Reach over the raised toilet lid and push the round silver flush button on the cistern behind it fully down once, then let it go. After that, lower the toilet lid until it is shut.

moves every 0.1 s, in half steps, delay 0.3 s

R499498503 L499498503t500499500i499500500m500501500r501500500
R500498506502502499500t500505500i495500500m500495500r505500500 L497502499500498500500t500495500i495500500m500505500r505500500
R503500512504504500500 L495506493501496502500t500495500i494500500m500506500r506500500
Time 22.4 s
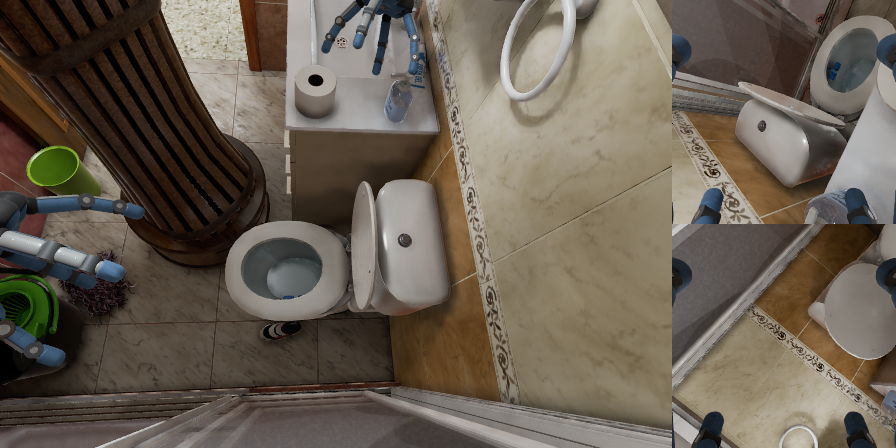C567 R427633281578558478525504597195t500390679i609500679m500609679r391500679e300584372 L536655423478559422410517539195t500610679i610500679m500390679r390500679e449604467

R507500519510508503500t500510500i491500500m500491500r509500500 L494512485503494501500t500493500i495500500m500505500r505500500
R510500526514512503500t500503501i495500502m500495502r505500502 L494516479504490500500t500497500i495500500m500505500r505500500
R513502533517516504500t500509502i485500503m500485503r515500503 L495518470505486502500t500493500i495500500m500505500r505500500
R518504540521518505500t500500499i497500499m500497499r503500499 L496520463506482504500t500498500i496500500m500504500r504500500
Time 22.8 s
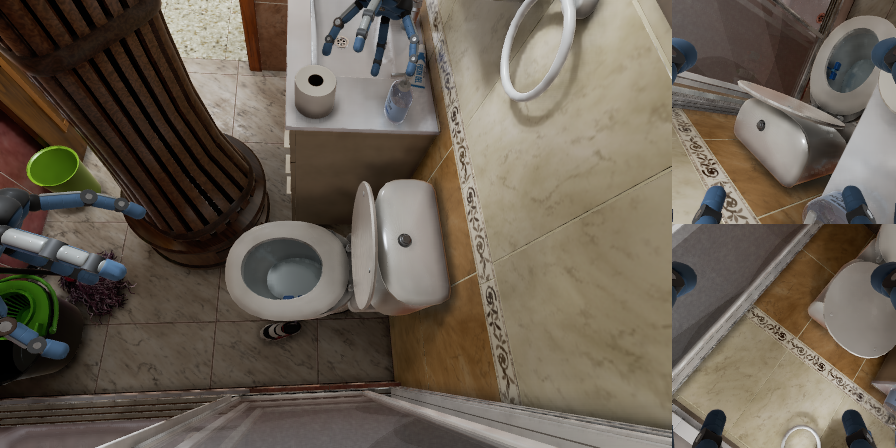C567 R428633283577560477528500596187t500397679i603500679m500603679r397500679e301585374 L535657421479560423408516537188t500604679i604500679m500396679r396500679e447604467

R521502543523520504500t500505499i495500498m500495498r505500498 L498520456506482504500t500494500i496500500m500504500r504500500
R521502543524520506500t500500499i502500498m500502498r498500498 L501518448505482502500t500498500i496500500m500504500r504500500
R523502542524520506500t500506500i498500499m500498499r502500499 L503514443507480502500t500493500i496500500m500504500r504500500
R524502540526522505500t500504500i496500500m500496500r504500500 L505508442508480503500t500498500i496500500m500504500r504500500
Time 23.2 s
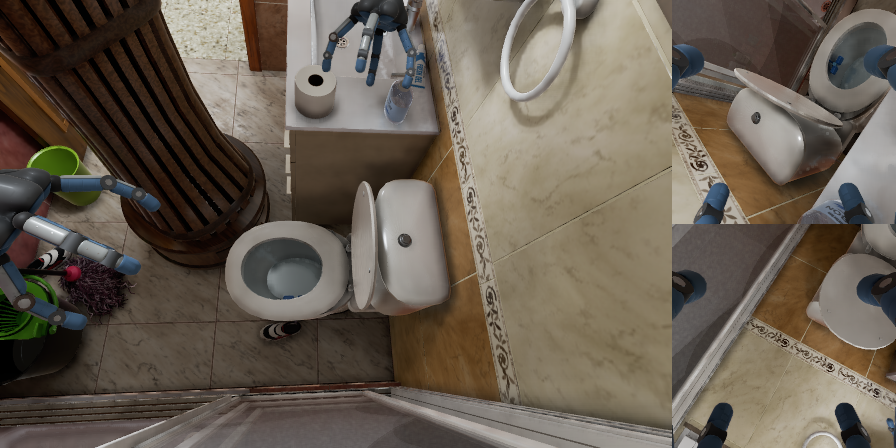C567 R432634291572566476542486590173t500402679i594500680m500594680r406500680e307588380 L535661412487563423404512526176t500598679i598500679m500402679r402500679e441604466

R522500539526522507500t500505500 L508506443506482504500t500494500i496500500m500504500r504500500
R524500538526520507500t500504500i496500500m500496500r504500500 L510504442505484502500t500499500i495500500m500505500r505500500
R525498535526520505500i496500500m500496500r504500500 L512500444505484502500t500494500i496500500m500504500r504500500
R526498533526522505500t500503500i496500500m500496500r504500500 L514496443505484502500t500498500i495500500m500505500r505500500
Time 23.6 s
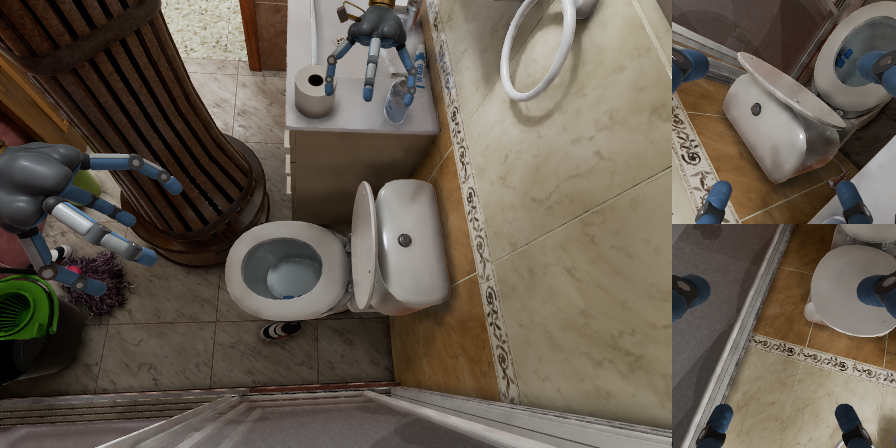C567 R437635300565573478557472577164t500408679i591500679m500591679r409500679e314591385 L537664399495567426401508513166t500592679i593500679m500407679r407500679e438604465

R526500533524522506500t500507500i496500500m500496500r504500500 L514496443505484502500t500493500i496500500m500504500r504500500
R527498530524520506500t500503500i496500500m500496500r504500500 L515494445505484502500t500493500i495500500m500505500r505500500
R526498528526520505500t500507500i496500500m500496500r504500500 L515492445504484500500t500492500i495500500m500505500r505500500
R528496528526522505500t500502500i495500500m500496500r504500500 L517490444504486500500i495500500m500505500r505500500
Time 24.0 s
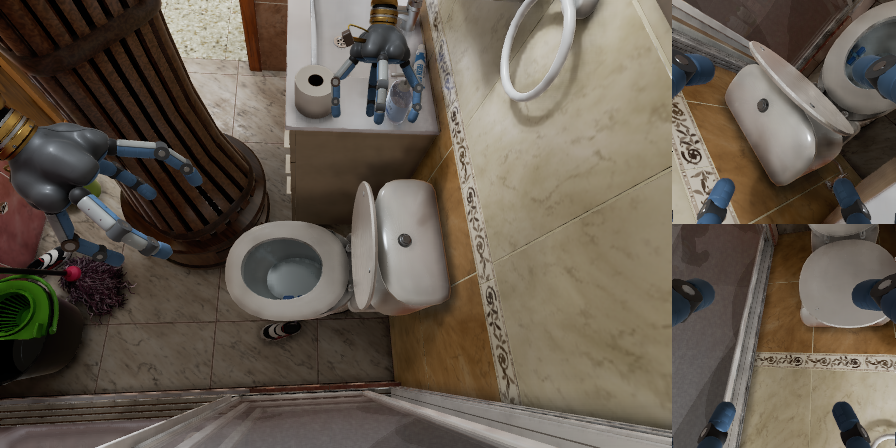C567 R443635307558579482571461559154t500413679i587500679m500587679r413500679e322595386 L541664386503570429400505501155t500587679i588500679m500412679r412500679e439604464

R527496526526522505500t500507500i495500500m500495500r505500500 L518490443505486502500t500495500i495500500m500505500r505500500
R529496523526520505500t500501500i495500500m500495500r505500500 L519488445505486502500t500501500i495500500m500505500r505500500
R530496522526520505500t500506500i495500500m500495500r505500500 L520486447505486502500t500496500i495500500m500505500r505500500
R530496521524522506500t500501500i495500500m500495500r505500500 L520486447505486502500t500499500i495500500m500505500r505500500
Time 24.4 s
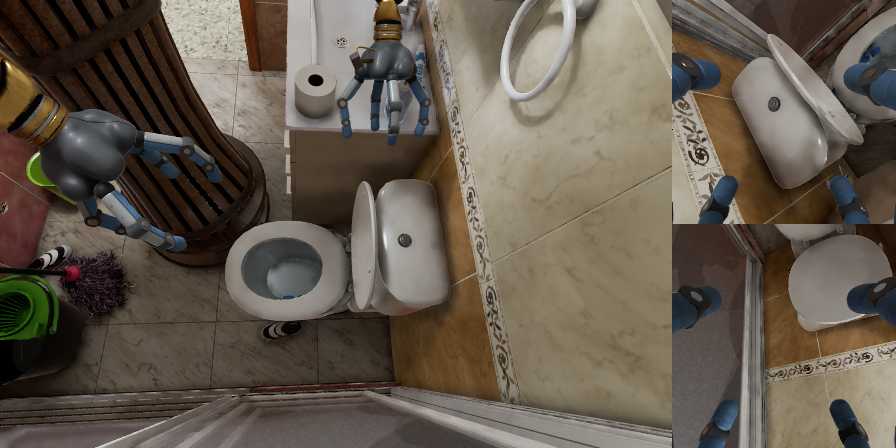C567 R449635314553584489581454537144t500419679i581500679m500582679r418500679e331598384 L545663373509573433401503490141t500579679i582500679m500418679r418500679e443604462

R531496518524520506500t500507500i495500500m500495500r505500500 L520484447504486500500t500494500i495500500m500505500r505500500
R532494515526520505500t500507500i495500500m500495500r505500500 L521484449504486500500t500499500i495500500m500505500r505500500
R531492513526522505500t500508500i495500500m500495500r505500500 L522482448503486503500t500494500i495500500m500505500r505500500
R532492511526522505500t500503500i495500500m500495500r505500500 L522480448503488503500i495500500m500505500r505500500
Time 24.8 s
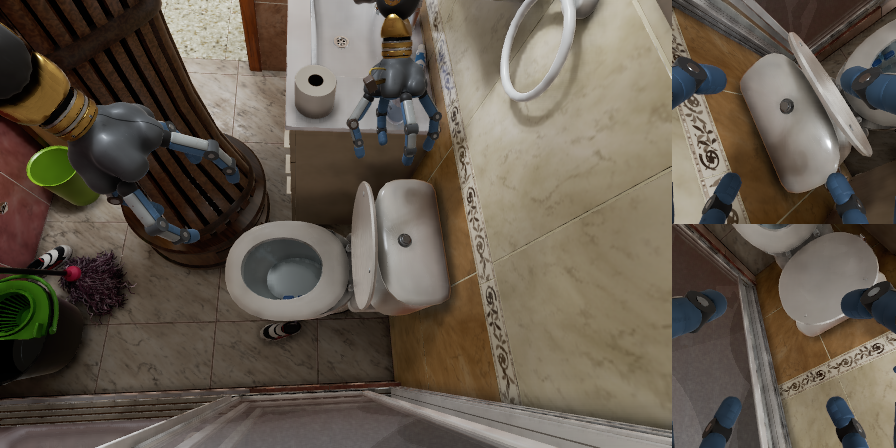C567 R456634318548588497587453514133t500423679i576500679m500576679r424500679e341601380 L550660361515576437402501479133t500576679i576500679m500424679r424500679e451603459

R533492508526520505500t500504500i495500500m500495500r505500500 L523480450505488502500i495500500m500505500r505500500
R535492508526520505500t500505500i495500500m500495500r505500500 L523480450505486502500t500496500i495500500m500505500r505500500
R535490508526522505500i495500500m500495500r505500500 L526478451505486502500t500495500i495500500m500505500r505500500
R535490506526522505500t500505500i495500500m500495500r505500500 L527476453505486502500t500495500i495500500m500505500r505500500
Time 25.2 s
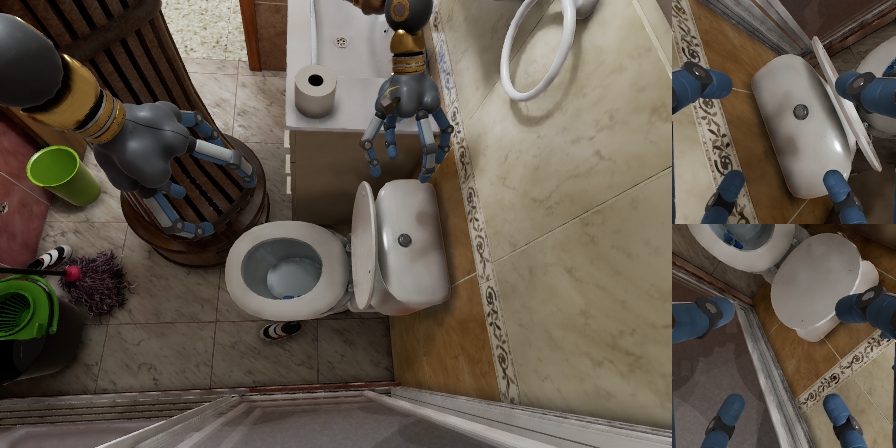C567 R463633320545589505589455493121t500430679i571500679m500571679r429500679e350603377 L555657351518579441404500471122t500571679i571500679m500429679r429500679e458602456

R535490501524522506500t500505500i495500500m500495500r505500500 L527474453505486502500t500495500i495500500m500505500r505500500
R538488498524522506500t500505500i495500500m500495500r505500500 L527474453505484502500t500495500i495500500m500505500r505500500
R540486497525520503500t500506500i495500500m500495500r505500500 L530472456505484502500t500495500i495500500m500505500r505500500
R541486495525520503500i495500500m500495500r505500500 L531470458505484502500t500494500i495500500m500505500r505500500e556470463
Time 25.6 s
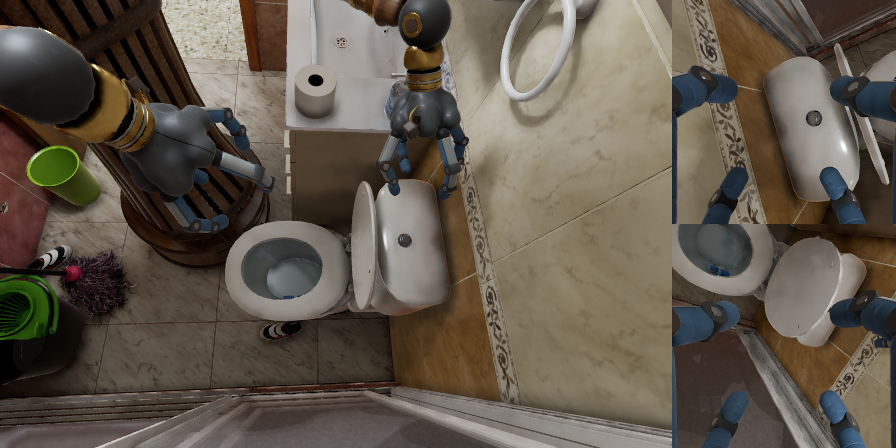C567 R472631322543589516587464466108t500437679i564500679m500565679r435500679e363604370 L563652338523582448409499459110t500565679i565500679m500435679r435500679e471598448

R542486492526522505500t500505500i495500500m500495500r505500500 L532468462505484502500t500494500i495500500m500505500r505500500
R543486489526522505500i495500500m500495500r505500500 L537468468508482503500t500494500i495500500m500505500r505500500
R542484488523522504500t500505500i495500500m500495500r505500500 L533468474506482504500i495500500m500505500r505500500
R541484484521520505500i495500500m500495500r505500500 L528470485505484502500t500496499i494500499m500506499r506500499
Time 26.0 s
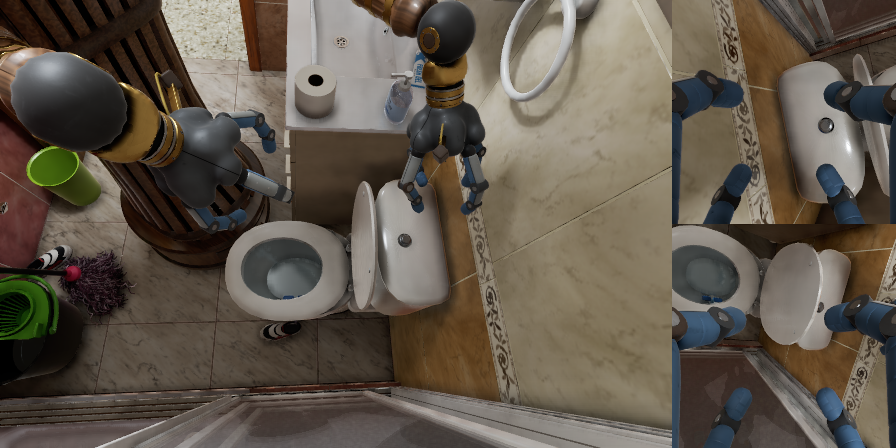C567 R480629321543587525582474448098t500443679i559500679m500560679r440500679e371604365 L569647330527584454414499449099t500559679i560500679m500440679r440500679e479593442

R537486485519516503500t500505500i495500500m500494500r506500500 L521476494505488502500t500491497i488500497m500512497r512500497
R533486487516514502500t500504500i495500500m500495500r505500500 L515480500503492501500t500500499i499500500m500501500r501500500
R529486486513512501500t500503499i497500499m500497499r503500499 L512484504503494501500t500503501
R523488489511510500500t500508497i490500497m500490497r510500497 L509488505503494501500
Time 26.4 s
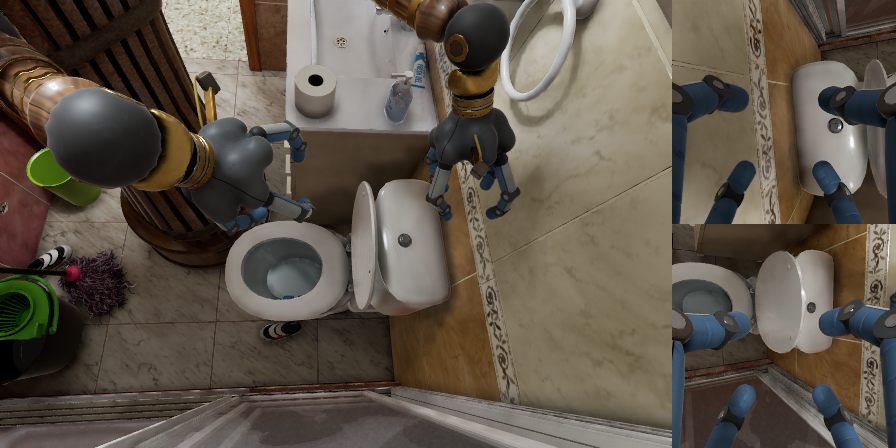C567 R491626318544583533573488432086t500448679i554500679m500554679r446500679e382602358 L577641325530587462421500438086t500553679i553500679m500447679r447500679e488587433

R518492491506508500500t500501500i498500500m500498500r502500500 L504492505
R514492492504504500500t500503499i496500499m500496499r504500499 L502494506500498500500
R507494497t500497501i502500501m500502501r498500501 L501494504
R500498500500502500500r498500501
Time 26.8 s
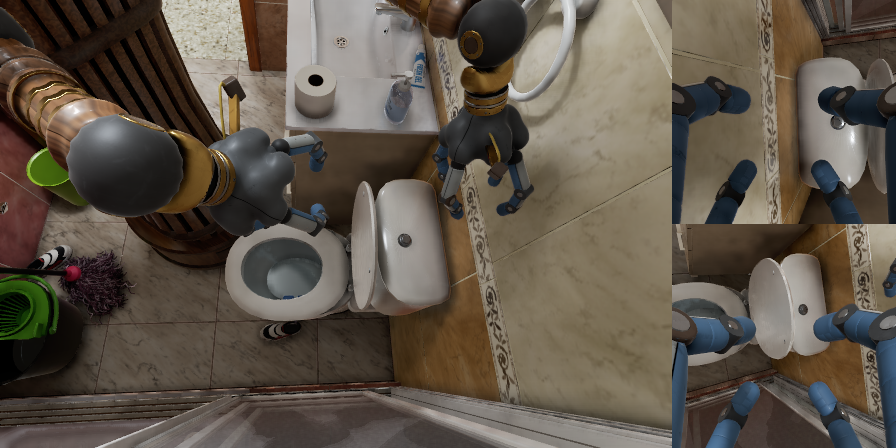C567 R498623315547580538566497425071t500455678i545500677m500545677r455500677e389600353 L580639325531588465425500434087t500554679i553500679m500447679r447500679e491584431

Ri502500501m500502501
hold
hold
hold
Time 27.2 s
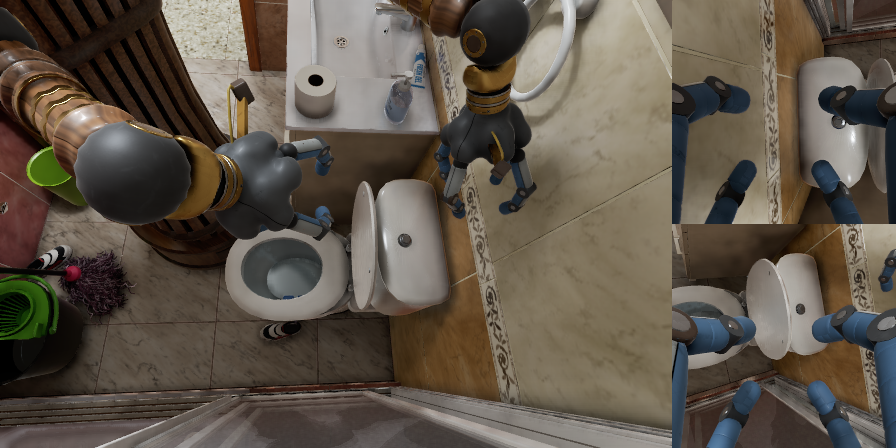C567 R499623314547580538565498424075t500453678i547500678m500547678r453500678e391599352 L580638325531588465425500434088t500554679i553500679m500447679r447500679e491584431

hold
R497498503 L497496503
hold
hold
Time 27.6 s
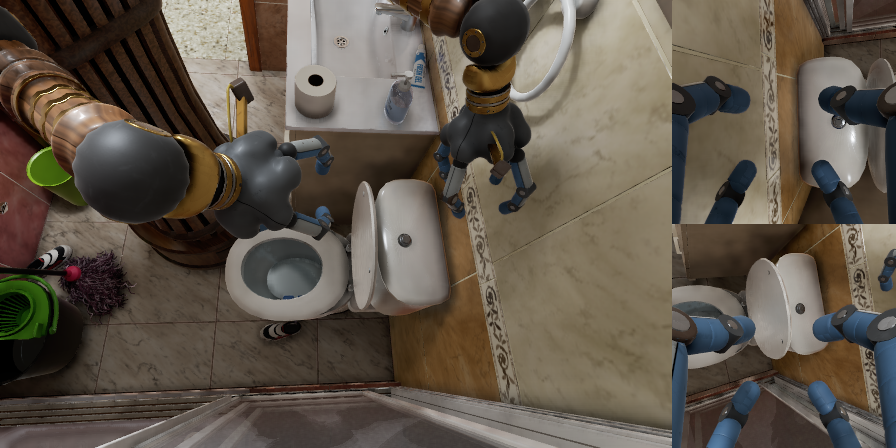C567 R499623314547580538565498424075t500452678i548500679m500547679r452500679e391599353 L580638325531588465425500434088t500554679i553500679m500447679r447500679e491584431

hold
R498500501 L496502501
R498508501e507508495 L498508501e507504495
R498516501e507518495 L499514503e509514494
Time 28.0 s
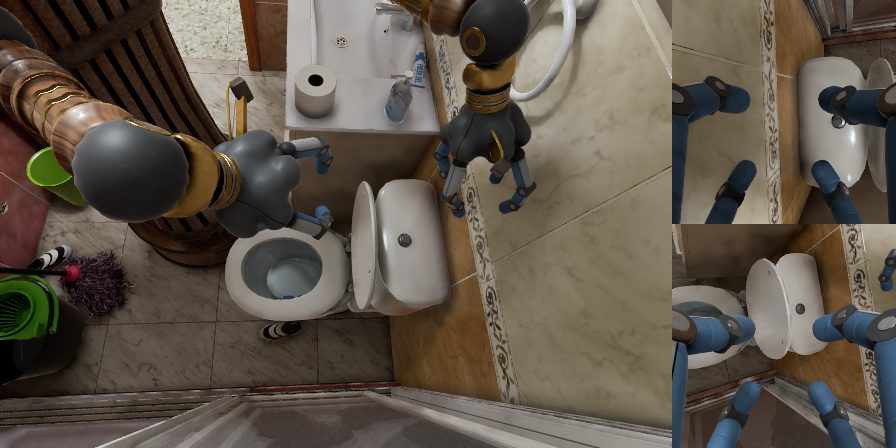C567 R499623314547580538565498424075t500452678i548500679m500547679r452500679e390599353 L580638326531588465425500434088t500554679i553500679m500447679r447500679e491584431

R499524503e507524495 L499522503e507522495
R499530503e505530496 L498530501e506528493
R496538501e505536496 L498538501e506534493
R496544501e503540497 L499544503e505536496
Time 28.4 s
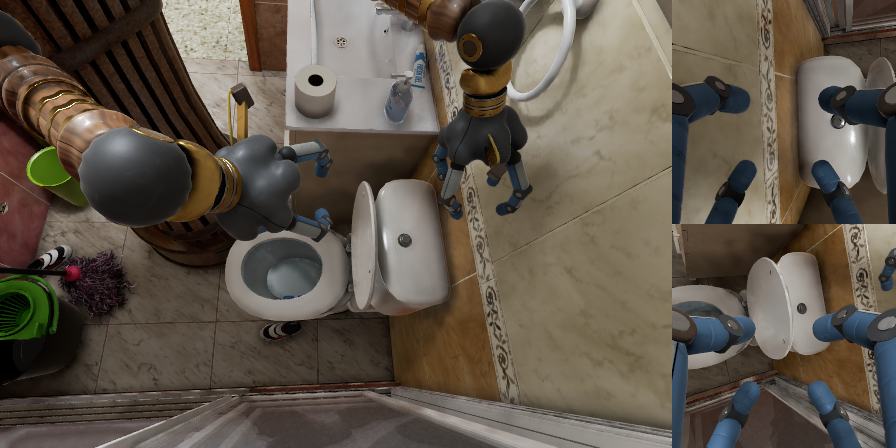C567 R499626314547580538565498424076t500452678i548500679m500547679r452500679e390603353 L580642326531588465425500434088t500554679i553500679m500447679r447500679e491588431

R498548501e504540499 L497548503e505536496
R499546503e506538498 L496544501e504536494
R499540503e505538496 L498538501e504534494
R498536501e505538496 L498536501e506534493
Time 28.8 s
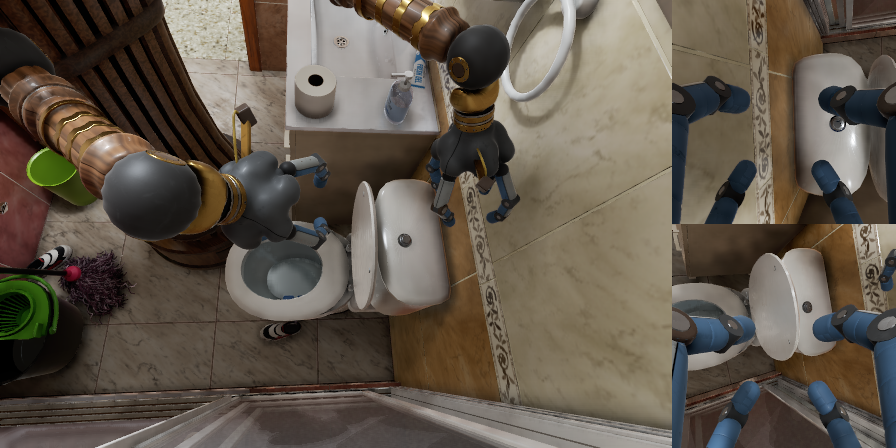C567 R498637314547580538565498424076t500452678i548500679m500547679r452500679e390612353 L580652326531588465425500434088t500554679i553500679m500447679r447500679e491597431

R498534501e507538495 L499534503e507534495
R498536501e507538495 L499536503e507534495
R498540501e505538496 L498538501e506534493
R499538503e506538498 L498538501e504534494
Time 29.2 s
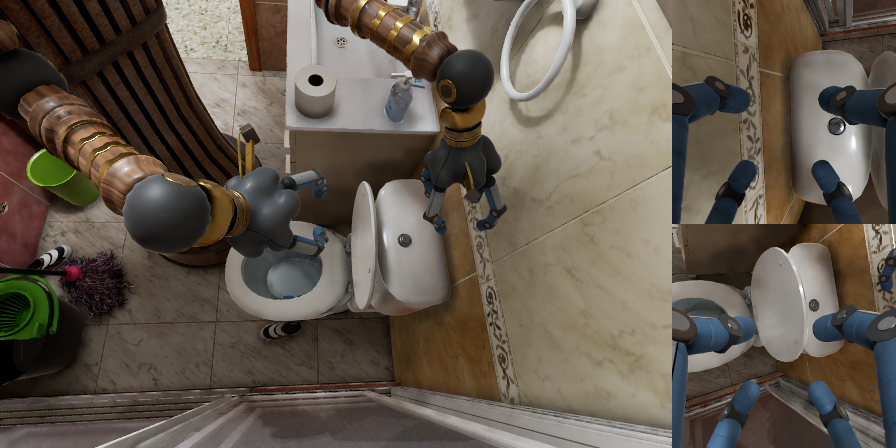C567 R499646314547580538565498424076t500452678i548500679m500547679r452500679e390621353 L580661326531588465425500434088t500554679i553500679m500447679r447500679e491606431

R499536503e507538497 L498534501e505534496
R498538501e505538496 L496538501e505536496
R498538501e505538496 L497538503e505536496
R498536501e505538496 L499536503e506534493
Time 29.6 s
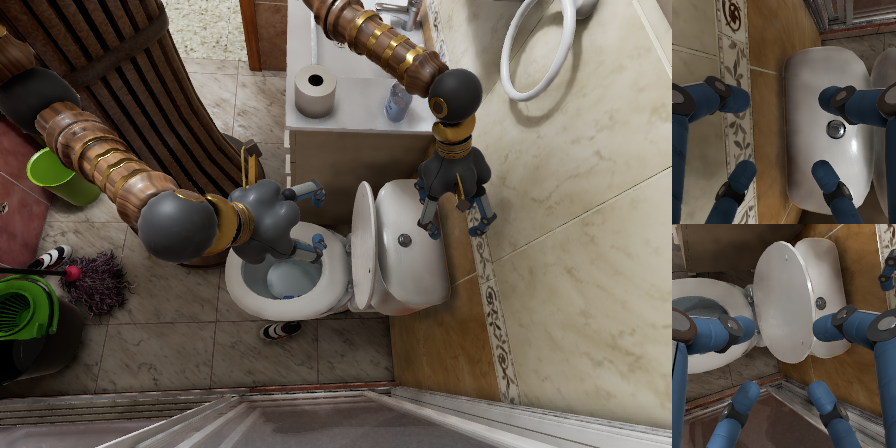C567 R499655314547580538565498424076t500452678i548500679m500547679r452500679e390630353 L580670325531588465425500434088t500554679i553500679m500447679r447500679e491615431

R499538503e505538496 L498538501e506534493
R499538503e506538498 L498538501e506534493
R496536501e506538498 L499534503e507534495
R498536501e505538496 L499534503e505534496
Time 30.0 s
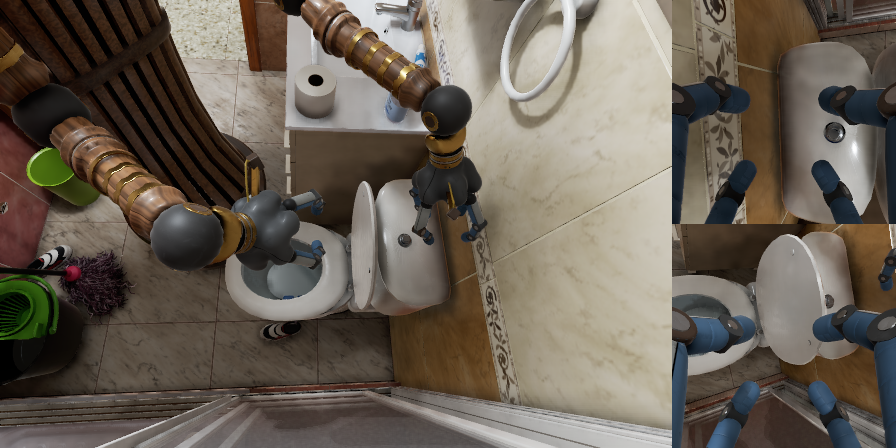C567 R499664314547580538565498424076t500452678i548500679m500547679r452500679e390639353 L580679326531588465425500434088t500554679i553500679m500447679r447500679e491623431

R498538501e505538496 L498538501e504534494
R498536501e505538496 L498538501e504534494
R499536503e506538498 L498536501e507534495
R499538503e506538498 L498538501e505534496
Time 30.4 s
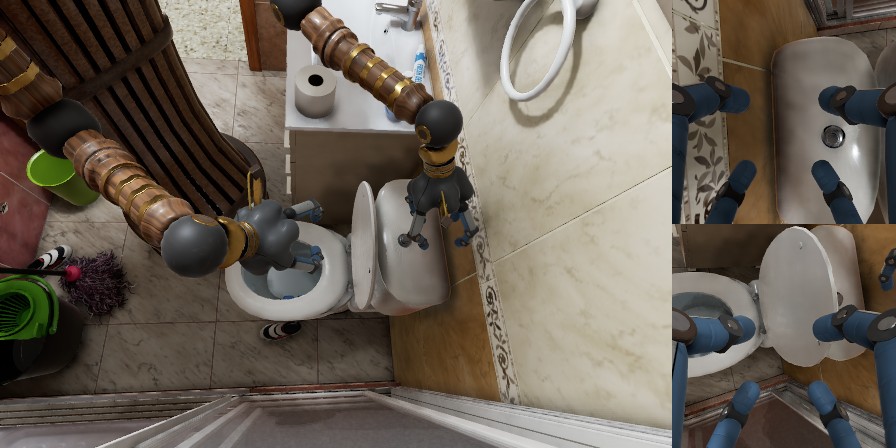C567 R499672314547580538565498424076t500452678i548500679m500547679r452500679e390648353 L580688326531588465425500434088t500554679i553500679m500447679r447500679e491632431

R498538501e505538496 L499536503e505534496
R498536501e505538496 L497534503e505534496
R498536501e506538498 L498536501e504534494
R498538501e506538498 L498538501e504534494
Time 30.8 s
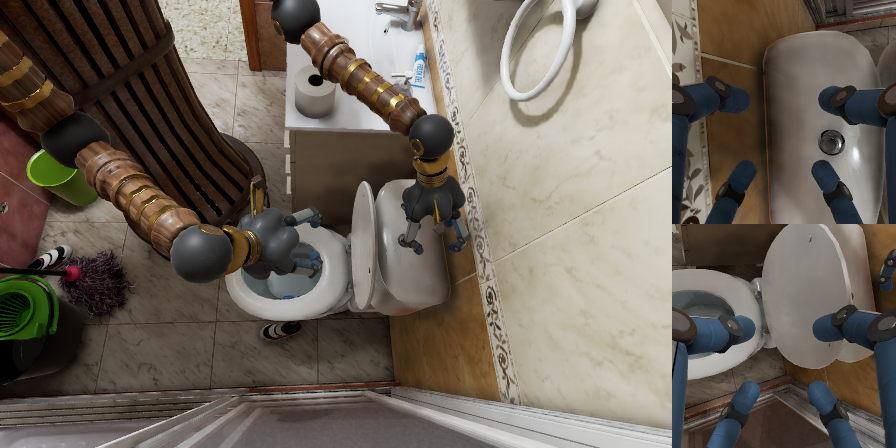C567 R499681314547580538565498424076t500452678i548500679m500547679r452500679e390656353 L580696326531588465425500434088t500554679i553500679m500447679r447500679e491641431

R498536501e505538496 L498536501e505534496
R499532503e505538496 L498532501e505534496
R499526503e507536495 L499526503e507534495
R498518501e507528495 L499516503e507524495
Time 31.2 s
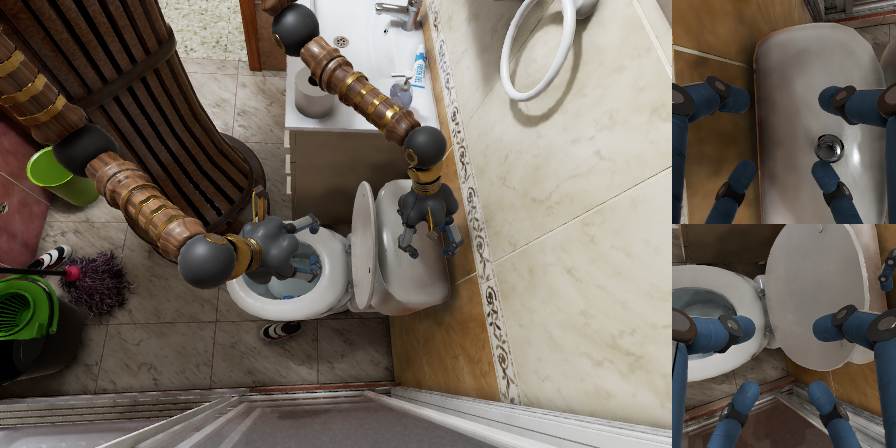C567 R499690314547580538565498424076t500452678i548500679m500547679r452500679e390665353 L580705326531588465425500434088t500554679i553500679m500447679r447500679e491650431

R498510501e507514495 L498508501e507510495
hold
hold
L496512506
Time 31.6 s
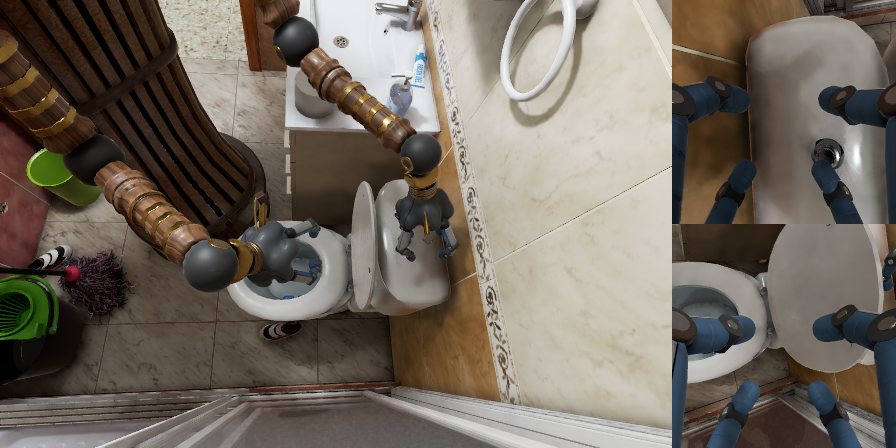C567 R499694314547580538565498424076t500452678i548500679m500547679r452500679e391671352 L580709325531588465425500434088t500554679i553500679m500447679r447500679e492656431

L493524509
L493528509502498499500
L497526508
L497524503500500500500
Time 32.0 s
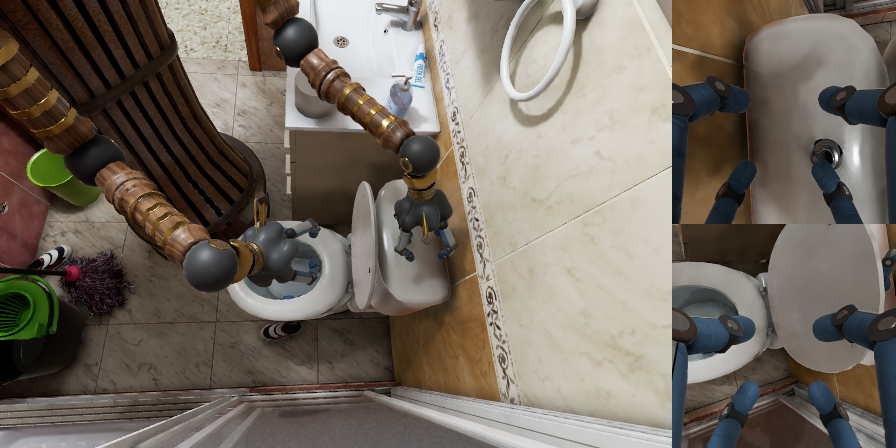C567 R499694314547580538565498424076t500452678i548500679m500547679r452500679e391671352 L579711326531588465425500434088t500554679i553500679m500447679r447500679e491656431

L497522503
L496524501
L498528501r496500501
L500532500r494500502
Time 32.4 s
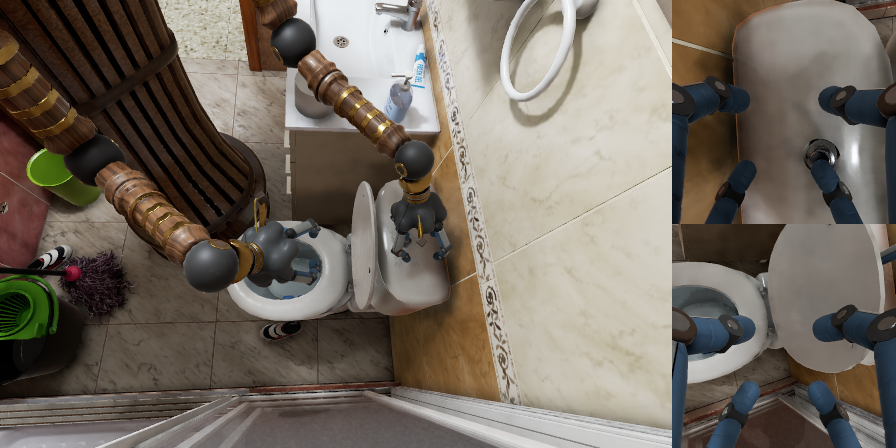C567 R498694314547580538565498424076t500452678i548500679m500547679r452500679e391671352 L579717327531589466425501433088t500554679i553500679m500447679r449500678e490657432

L500534500r491500503
L497534499r487500505
L497538499r483500507
L498538501r477500509
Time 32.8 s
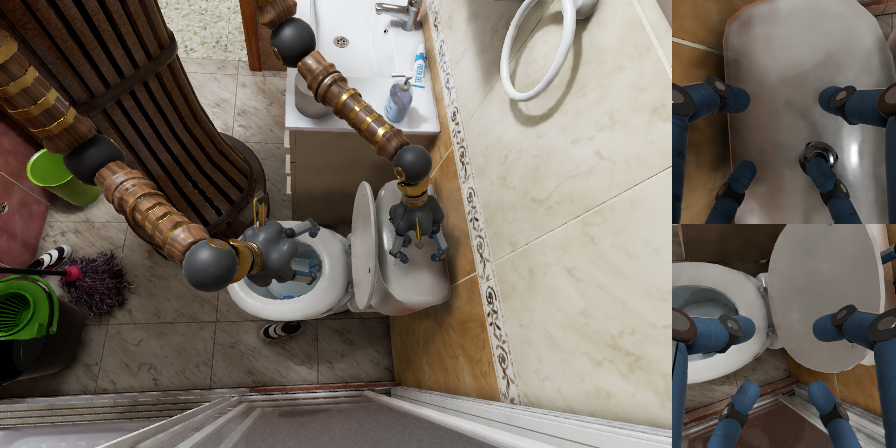C567 R498694314547580538565498424076t500452678i548500679m500547679r452500679e391671352 L579721327531589467425501433088t500554679i553500679m500447679r456500675e490657431

L498536501r471500510
L498534501r464500511
Lr459500511
Lr454500511
